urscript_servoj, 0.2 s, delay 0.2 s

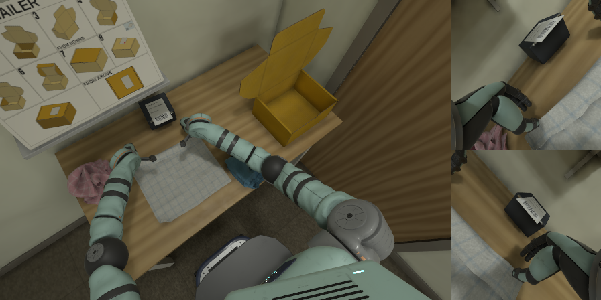R joints 50 16 -20 61 33 -75 51, 656 -163 36, 0 0 -100, 100 -5 0, 24, tips 13 21 105, 18 57 105, 4 57 105. L joints 75 16 -72 38 65 -49 54, 682 66 35, 1 0 -100, -99 14 0, 24, tips 13 -21 104, 18 -57 105, 3 -58 105. Torso joints 261. Base. Camera 196 24 897, 32 -28 -91, -60 -80 3
servoj([0.8722, 0.2741, -0.3571, 1.0641, 0.5696, -1.3072, 0.8880]) # right
rq_move(180) # right
set_thumb([0.013, 0.021, 0.105]) # right
set_index([0.018, 0.057, 0.105]) # right
set_middle([0.004, 0.057, 0.105]) # right
servoj([1.3004, 0.2853, -1.2480, 0.6548, 1.1261, -0.8573, 0.9378]) # left
rq_move(180) # left
set_thumb([0.013, -0.021, 0.104]) # left
set_index([0.018, -0.057, 0.105]) # left
set_middle([0.003, -0.058, 0.105]) # left
set_torso([0.261])
set_base([0.000, 0.000, 0.0000])

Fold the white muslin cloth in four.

servoj([0.8448, 0.2830, -0.3078, 1.2340, 0.6210, -1.4927, 0.9436]) # right
rq_move(130) # right
set_thumb([0.013, 0.013, 0.105]) # right
set_index([0.018, 0.066, 0.105]) # right
set_middle([0.004, 0.066, 0.105]) # right
servoj([1.3220, 0.4306, -1.2591, 0.9322, 1.1490, -1.0030, 1.1012]) # left
rq_move(129) # left
set_thumb([0.013, -0.013, 0.104]) # left
set_index([0.018, -0.066, 0.105]) # left
set_middle([0.003, -0.065, 0.105]) # left
set_torso([0.260])
set_base([0.000, 0.000, 0.0001])
